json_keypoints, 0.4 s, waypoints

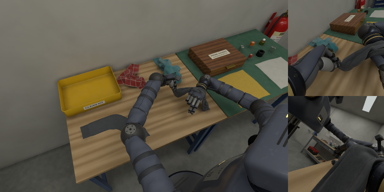R 394 -189 102, -29 74 -60, -22 56 80, 10, tips 15 35 124, 23 59 125, 6 59 125, -10 40 66, -22 39 60. L 572 -221 104, -30 -30 -90, -64 76 -3, 0, tips 14 -39 125, 23 -49 125, 4 -42 122, -10 -43 56, -22 -42 51. Base. Camera 163 277 875, 49 -33 -81, -58 -82 -1
{"right": {"points": [428.3, -278.3, 174.8, 396.9, -197.6, 90.4, 390.3, -180.8, 114.2], "thumb": [14.8, 34.6, 124.4], "index": [23.4, 59.4, 125.5], "middle": [6.2, 59.4, 125.2], "ring": [-9.8, 40.0, 65.9], "little": [-21.6, 39.1, 59.6]}, "left": {"points": [608.5, -185.5, 212.3, 565.5, -213.6, 103.4, 578.4, -228.9, 104.1], "thumb": [13.8, -39.3, 124.9], "index": [23.3, -48.9, 125.2], "middle": [4.2, -42.1, 122.5], "ring": [-10.1, -42.7, 55.6], "little": [-22.1, -42.0, 50.6]}, "base": [0.0, 0.0, 0.000]}

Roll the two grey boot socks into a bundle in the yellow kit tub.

{"right": {"points": [425.0, -278.9, 186.5, 393.9, -199.1, 101.0, 387.3, -182.1, 124.5], "thumb": [14.6, 34.8, 124.8], "index": [23.4, 59.5, 125.5], "middle": [6.2, 59.6, 125.2], "ring": [-9.7, 40.1, 65.4], "little": [-21.3, 38.4, 59.5]}, "left": {"points": [604.1, -188.5, 215.3, 561.4, -215.6, 106.1, 574.2, -230.9, 106.7], "thumb": [17.2, -61.6, 116.0], "index": [20.2, -38.2, 120.6], "middle": [4.9, -36.7, 119.6], "ring": [-10.6, -42.4, 56.0], "little": [-21.7, -42.0, 50.6]}}
